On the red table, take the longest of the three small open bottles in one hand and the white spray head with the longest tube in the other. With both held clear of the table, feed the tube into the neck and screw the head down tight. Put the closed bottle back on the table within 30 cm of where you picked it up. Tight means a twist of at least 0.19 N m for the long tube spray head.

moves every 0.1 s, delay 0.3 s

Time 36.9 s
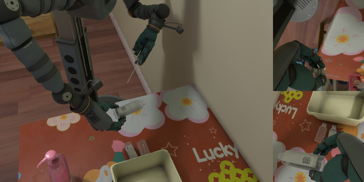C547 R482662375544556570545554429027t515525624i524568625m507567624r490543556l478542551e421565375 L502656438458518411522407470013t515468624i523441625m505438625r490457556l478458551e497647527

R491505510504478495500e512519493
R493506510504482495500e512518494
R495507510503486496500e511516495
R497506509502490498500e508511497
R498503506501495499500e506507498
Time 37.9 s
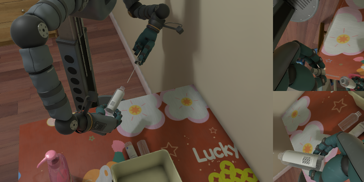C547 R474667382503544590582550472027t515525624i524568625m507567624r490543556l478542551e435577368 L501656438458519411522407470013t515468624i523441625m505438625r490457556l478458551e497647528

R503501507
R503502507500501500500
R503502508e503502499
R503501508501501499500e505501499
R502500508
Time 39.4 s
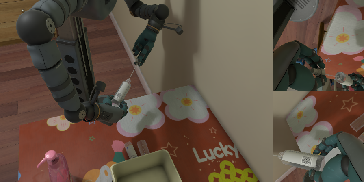C547 R480666392506544590582550471027t516525624i524568625m507566624r490543556l478542551e440573368 L501656437458519411522407470013t515468624i523441625m505438625r490457556l478458551e498646528

R504495513 L496501495
R503497510 L497500496
R503498508 L498500497
R501498505
hold
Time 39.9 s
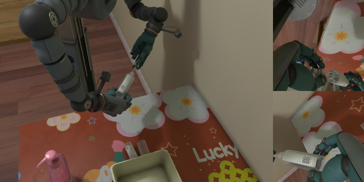C547 R483664400505544590582550471027t516525624i524568625m507566624r490543556l478542551e442570368 L499657433458519411522407470013t515468624i523441625m505438625r490457556l478458551e499646525

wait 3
L500501501
L501503500
L501502499
Rm498481492 L499500499
L498500498
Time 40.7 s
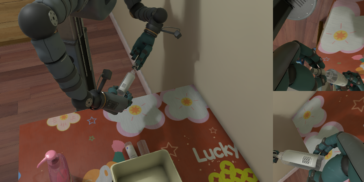C547 R483663401506544590582550471027t516525624i524568625m507566624r490543556l478542551e442569368 L499657432458519411522407470013t515468624i523441625m505438625r490457556l478458551e499646524

L497501497
L497501497
L497500497
L498500498
L499500498
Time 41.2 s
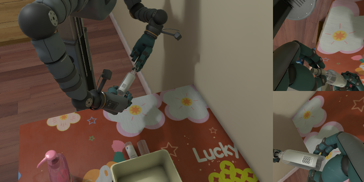C547 R483663401506544590582550471027t516525624i523568625m505566624r490543556l478542551e442570368 L499658430458519411522407470013t515468624i523441625m505438625r490457556l478458551e499646523

hold
L499500501
hold
hold
L499500499499500499500
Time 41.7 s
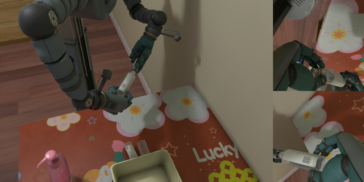C547 R483663401506544590582550471027t516525624i523568625m505566624r490543556l478542551e442570368 L498658429458519411522407470013t515468624i523441625m505438625r490457556l478458551e499646522

Rt504541481 L499501497499501498500
L498501496498501495500
L497500497495502491500
L497500497493502487500
L497500497492503483500
L496500496489504478500
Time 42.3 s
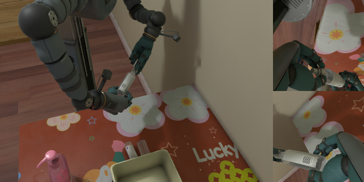C547 R483663401506544590582550471027t515525624i523568625m505566624r490543556l478542551e442570368 L497659427458519411516405472013t515468624i523441625m505438625r490457556l478458551e498646521

L496500496485506472500
L497500497481508463500
L497499498477509455500e486500530
L497499499475509453500
L497499499476509454500
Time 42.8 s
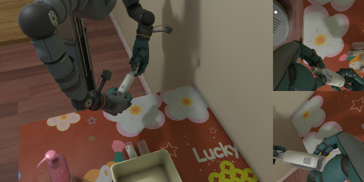C547 R483664400506544590581550470027t513525624i523568625m505567625r490543556l478542551e442569368 L497659425458517411474404494013t515468624i523441625m505439625r490457556l478458551e495647527

L497500499477508454500t497489497
L497499499476508454500
L497500500476509453500t492489497m501504498
L497501500477509453500
L496501500477509454500
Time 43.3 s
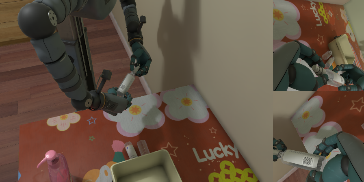C547 R483664400506544589581550470027t513525624i523568625m505567625r490543556l478542551e442569368 L496658425457515411414463536012t520468624i523440625m505442624r490457556l478458551e487647542

L497501500477509454500e492508476
L497502500477509454500
L497502500477509454500
L498501499476509454500
L500501500476509455500t499488496i500502500m500508497
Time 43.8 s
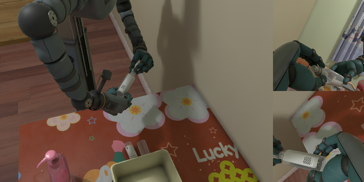C547 R483664400506544589581550470027t514525624i523568625m505566624r490543556l478542551e442569368 L496658426454515413431556546013t514468624i523440625m506439624r490457556l478458551e481649539

L500501501476509454500
L500500501477509454500
L500500501477509454500
L500500501477509454500t500489497i499503499
L500500500477509454500
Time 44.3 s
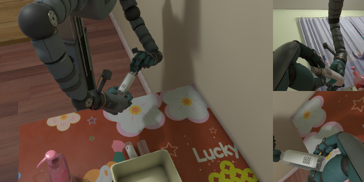C547 R484663401506544590582550471027t514525624i523568625m505566624r490543556l478542551e442570368 L495659425453517413509599514013t513468624i524441625m507438625r490457556l478458551e492648521

L501500500477510454500
L501500501477509454500
L500500501477509455500t501488497
L500500501478509455500t501489497m499507497
L501499500478509455500t501491497i500502499
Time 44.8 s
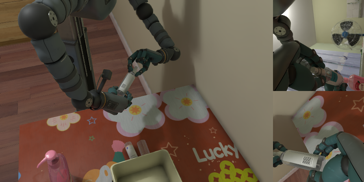C547 R484663401506544590582550471027t514525624i523568625m505566624r490543556l478542551e442570368 L495659425454519413579553469013t513468624i523441625m507438625r490457556l478458551e507640510

L501499500477509455500t500490497i500503499
L500499500477509456500t500488496i499504499m500508497
Rt506541481i497477491m501482492 L500499501481507463500
R499499501500499500500 L500499501486505472500t500491498i499503499m500506498e502499510
L500500501492503484500t500497499i500501499m500502499
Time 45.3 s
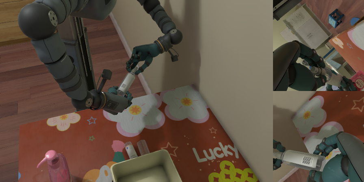C547 R484663401506544590582550471027t514525624i523568625m505566624r490543556l478542551e442569368 L496660425456520412578461452013t515468624i524440625m506438625r490457556l478458551e516635516

Lt500501500i501500500m500499500
Lt500501500i500498500
Lt500502500i500498500m500498500
L499499501t500502500i500497500m500497500
hold
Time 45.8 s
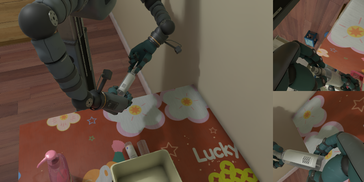C547 R483663401505544590582550471027t516525624i522568625m507566624r490543556l478542551e442569368 L496659425457519412555428457016t515469624i524440625m506437625r490457556l478458551e517634521

hold
L499500501501500502500t500502500i500496500m500498500r500501502l500501501
L499500502506498512500t500503500i500496500r500500504l500502505
L499499502512495524500r500501504l500501504
L498499502518493536500r500502506l500501503
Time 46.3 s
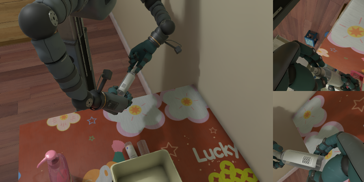C547 R483663401505544590582550471027t516525624i522568625m507566624r490543556l478542551e442569368 L496659425457519412556429457021t515472624i524436625m506434625r490457556l478458551e517634521

L498499501522491544500r500502505l501502503
L499499501524491547500r500500503
L499499501524491547500m500499500r500500502l501501502
L499499501523490547500r500500502l500500501
L499499501523490547500l500499501
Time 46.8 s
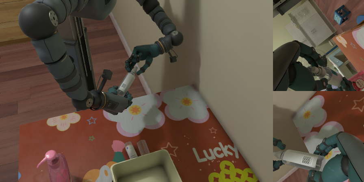C547 R483663401505544590582550471027t516525624i522568625m507566624r490543556l478542551e442569368 L496659425456520413587489453026t515474624i524433625m506433625r490459564l478462557e515635515

L499500501524491547500
L499500501524491547500l500499501
L499500501524490547500
L499500502524490547500
L499499502524491547500
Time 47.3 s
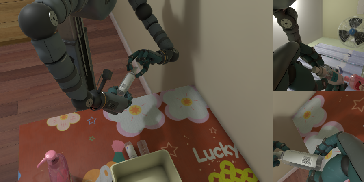C547 R483663401505544590582550471027t516525624i522568625m507566624r490543556l478542551e442569368 L496659425453519414560578484027t515474624i524433625m506432625r490459566l479461558e506640510

L499499501524491547500
L500499501524490547500e465509533
Rt503541481i498477492 L500500501523490547500
L499499501523490548500
L499500501524490548500
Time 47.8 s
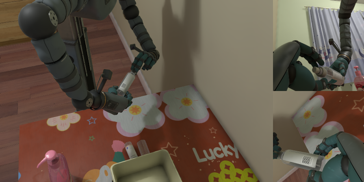C547 R483663401505544590582550471027t516525624i522568625m507566624r490543556l478542551e442569368 L496659425453517414475592531027t515474624i524433625m506432625r490459566l478461559e491649524

L500500501524490547500
L501499501524491547500
L501500501524491548500
L500501501525490548500
L499501501525490547500
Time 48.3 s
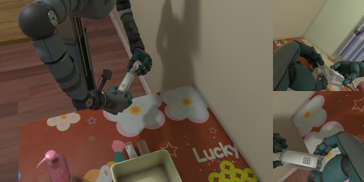C547 R483663401505543590582550471027t514525624i523568625m507567625r490543556l478542551e442570368 L496659425455514412413517547027t515474624i524433625m506432625r490459566l478461559e480648541

L499501501525491547500e520500479
L499500501524492547500
Rt506541481 L500500501524492547500t501499500
L501500501525491548500e518499465
L501500500524491546500
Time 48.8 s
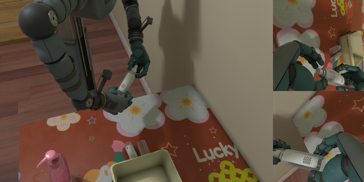C547 R483663401505543590582550471027t514525624i523568625m507567625r490543556l478542551e442570368 L496659425458515411436425517027t514475624i524433625m506432625r490459566l478461559e491647539

L500500500520493539500
L500500501515494531500
L500499501509497517500
L500499501503499505500
L500500501
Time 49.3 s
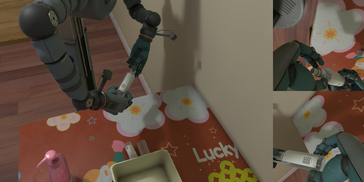C547 R483663401505544590582550471027t515525624i523568625m507567625r490543556l478542551e442570368 L496659425458518411512404475027t515474624i524433625m506432625r490459566l478461559e498646522

hold
hold
hold
L500501501
hold
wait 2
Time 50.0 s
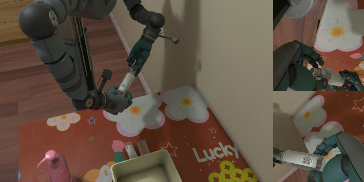C547 R483663401505544590582550471027t515525624i523568625m507567625r490543556l478542551e442569368 L496659425458519411522407470027t515474624i524433625m506432625r490459566l478461559e499646519

L498499502t500496500i500504500m500504500
L497499503500499500500t500494499i499503500m500502500
L498499503t500499500i500502500
Lt500496500i500505500m500504500
Rt507541481i498478492m498481492
Li500505500m500504500
Lt500501500i500505500m500499500
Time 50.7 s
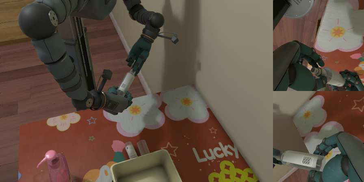C547 R483663401505544590582550471027t515525624i523568625m507567625r490543556l478542551e442570368 L495659426459519411522407470020t515470624i523435625m506434625r490459566l478461559e498646520

Lt500496499i499503499m500502499
Lt501484495i499506497m500507497r500500498l501500499
Lt502478492i498508496m500509496r500500497l501500497
Lt501483494i499507497m500507497
L499500501499501497500t501482494i498508498m500509497r500500497l501500497
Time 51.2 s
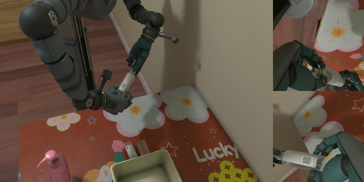C547 R483663401505544590582550472027t515525624i524568625m505566625r490543556l478542551e442570368 L495659426459519411522407470016t515470625i524441626m506437625r490459566l478461559e498646520

L499499501492504482500i498509497m499510496r500500497
L499499501484507467500t501482494l500500498
L499499502481508460500t500481493r500500497l500500498e495501526
R500499502500501500500 L499498501481508459500t500479492i498511496m500511495l500500498
L499498501481509459500t500476490i498512495m500512494r500499497l500499498
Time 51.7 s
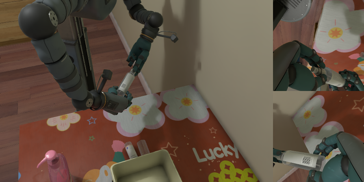C547 R483663401505543590582550472027t515525624i524568625m505566625r490543556l478542551e442570368 L496659425458519411510404474012t516466624i523441625m506438625r490459562l479461555e498646522

L499499501481509459500t501475490m500513494
L499499501480509458500r499499498l500499499e487499525
L499499501480509458500t500476490r499499498l500499499
L499500501480508459500
L499500501480508459500
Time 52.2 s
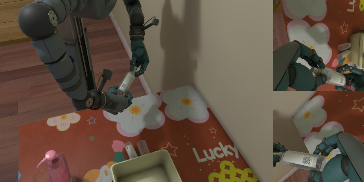C547 R484663401505543590582550471027t515525624i524568625m505566625r490543556l478542551e442570368 L495659425458519411438422512011t517466624i523442625m506438624r490459558l479460552e493647536

L499499501481508459500
L498500501481508458500
L498500502480509458500
Rt505541481 L497500502480509459500
L498499501480509459500
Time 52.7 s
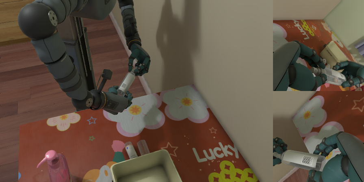C547 R484663401505543590582550471027t516525624i524568625m505566625r490543556l478542551e442570368 L495658425458519411409497542010t517466624i523442625m506438624r490458556l478459551e483647544

L498499501481509459500e505505472
L499499501481509459500
R499499501 L499499502480509459500
L499499502481509460500t499476490i498511496r500499499l500499500
L499500501483509463500
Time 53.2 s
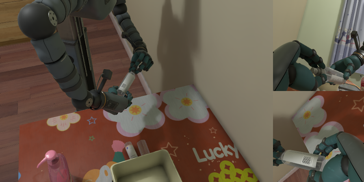C547 R484663401505544590582550471027t515525624i523568625m505566625r490543556l478542551e442570368 L495659426459520411447574541010t517466624i523442625m506438624r490458556l478459551e476650533

L499500501484508465500
L499500502484507467500
L499500502485507469500
L499499501487507470500
L499500501488506471500
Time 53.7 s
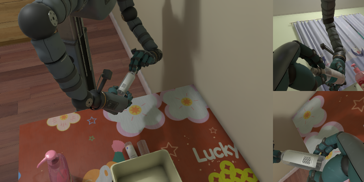C547 R484663401505543590582550471027t515525624i523568625m505566625r490543556l478542551e442570368 L495659425459519411518598513010t516466624i523442625m506438624r490457556l478458551e490649520

L500500501488506473500
L500500501488506475500
L500500501488505476500
L500499502489505476500
L500499502490505477500
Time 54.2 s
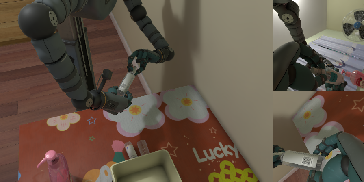C547 R484663401505543590582550471027t514525624i524568625m505566625r490543556l478542551e442570368 L495659426459519411567573485010t516466624i523442625m506438624r490457556l478458551e501644513

L499499502490505479500t498476490i498510496
L500499501490504479500
L500500501491504480500
L500500502492504481500
L499499502492504482500e503499501
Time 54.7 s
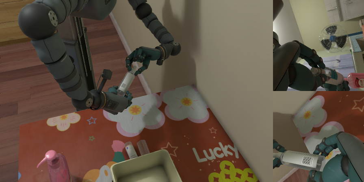C547 R484663401505543590582550471027t514525624i524568625m505566625r490543556l478542551e442570368 L495659426458519411588533466010t516466624i523442625m506438624r490457556l478458551e506641513

L499499502492503484500
L499499501495502491500
hold
L500499502500500499500
hold
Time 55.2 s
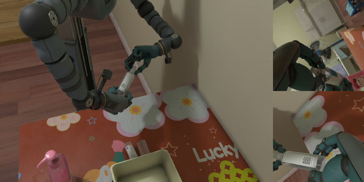C547 R484663401505543590582550471027t514525624i524568625m505567625r490543556l478542551e442570368 L495659425459519411590495457011t515466624i523442625m506438625r490457556l478458551e509640514

L499500502500500500500
L499500502499500499500
L500499501495502490500
L500499501491504480500
L500499502489505476500
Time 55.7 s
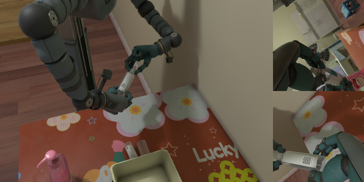C547 R484663401505543590582550471027t514525624i524568625m505567625r490543556l478542551e442569368 L495659425459519411590491456011t515466624i523442625m506438625r490457556l478458551e509640515

L500500502489505476500
L500500502490505478500
L500499502490505479500
L500499502491504479500
L500499502491504480500t500476490m500514493
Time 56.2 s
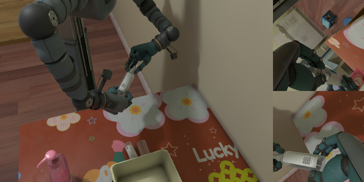C547 R484663401505543590582550471027t514525624i524568625m505567625r490543556l478542551e442569368 L495659425459519411578456455011t515466624i523442625m506438625r490457556l478458551e511638518

L499500502491504482500
L500500501492504483500
Ri497477491 L500499502492504483500
L500499502493503484500
L499500502496502490500
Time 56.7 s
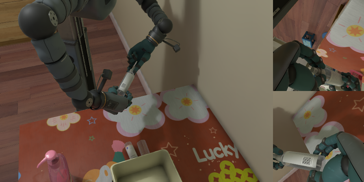C547 R484663401505543590582550471027t514525624i524568625m505567625r490543556l478542551e442570368 L495659425458519411551423460011t515466624i523442625m506438625r490457556l478458551e513637522

hold
hold
hold
L500500502497501494500
L500499502495502489500
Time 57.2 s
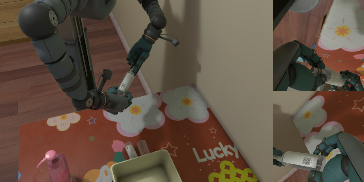C547 R484663401505543590582550471027t514525624i524568625m505567625r490543556l478542551e442570368 L495659425458519411531411466011t516466624i523442625m506438624r490457556l478458551e514637524

L500499502496501492500
L500500502
hold
Lt496476490
L500500502t497482493i499508498m500510496
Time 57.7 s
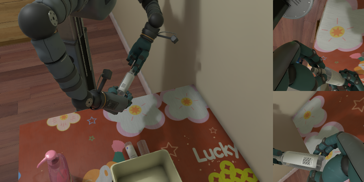C547 R484663401506544590582550471027t514525624i524568625m505567625r490543556l478542551e442570368 L495659425459519411520407471011t517466624i523442625m506438624r490457556l478458551e514637525

Lt499494498i500503499m500504499
Lt500501500i500499500m500499500
hold
Lt499501500i499498500m500498500
Lt499502500i500498500m500497500
Lt499503500i500497500m500496500
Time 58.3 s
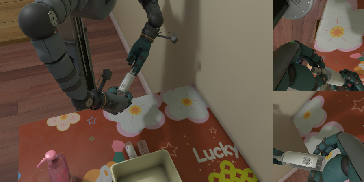C547 R484663401506544590582550471027t514525624i523568625m505566625r490543556l478542551e442570368 L495659425459519411521407471013t518467624i524441625m506438625r490457556l478458551e514637525

hold
Rt508541481 Lm500500499
Lm500503500
L499500501501500502500t499503500i500497500m500501500r500501501l500501501
L498500502505497512500t498503500i500496500m500498501r500501502l500500503
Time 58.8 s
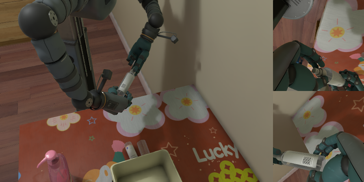C547 R483663401505544590582550471027t514525624i523568625m505566625r490543556l478542551e442569368 L495659425459519411521407471021t518471624i524437625m506433625r490457556l478458551e514637526

L498500503509493524500r500502506l500501504e494505494
L498501503515491536500i500498500r500501504l501502506
Rt503541481m501483492 L498500501519491544500t499501500i500499500m500499500
L499499501520491547500r500502503l501500502
L499500501520491548500r500502503l500500502
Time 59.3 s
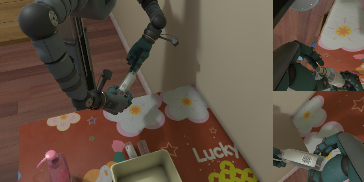C547 R484663401505543590582550471027t518525624i523568625m505565625r490543556l478542551e442569368 L495659426460518410539415465026t516474624i524433625m506433625r490459558l478459554e513638524

L498500501521490548500r500501503
L498499501521490548500
L499499502520491547500r500499501
L499499502520491547500r500499501l501501501
L499500501521491547500r500499501e477511497
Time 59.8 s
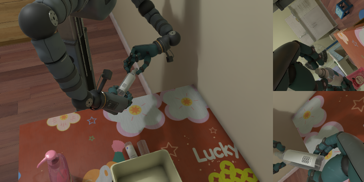C547 R484663401505544590582550471027t517525624i523568625m507566625r490543556l478542551e442569368 L495659426460518410591493459028t515475624i524432625m506432625r490461564l478460559e509640516

L498499501521491547500
Rt502541481 L498499501520490547500r500500501
L499499501520490547500
L500500501521491548500
L500499501520491547500
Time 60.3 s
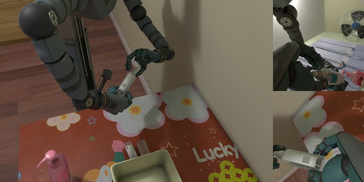C547 R484663401505543590582550471027t517525624i524568625m507566625r490543556l478542551e442569368 L494659426460518410560579489028t515475624i524432625m506432625r490460565l479461560e498646515

L499499502517492540500
L499499502513494530500
L499500501507497516500
L499500501502499505500
hold
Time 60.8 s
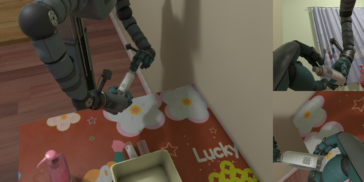C547 R483663401505543590582550471027t514525624i524568625m507567625r490543556l478542551e442569368 L494659426460517410478593528028t515475624i524432625m506432625r490460566l479461560e481651527

Rt507540482i497477492m498481492 L500500501500500500500
hold
L499499501t500497500i500503500m500502500
L499498500501500499500i500501500m500501500
L498497499502500499500t501490498i500505499m500504499r500499498l500499498
